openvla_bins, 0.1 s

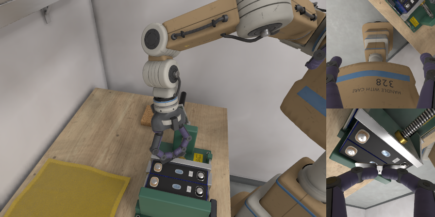R 29 132 565, 14 91 40, 89 -29 35, 4, tips 0 -12 130, 0 9 131. L 291 -35 292, -3 74 68, -55 -58 60, 126, tips 0 75 146, 0 -74 147. Camera 1574, 3 -73 -68

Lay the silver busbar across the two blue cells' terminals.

133 130 127 128 118 117 0 128 128 128 128 128 128 128 128 128 128 128 128 255 128 128 128 128 128 128
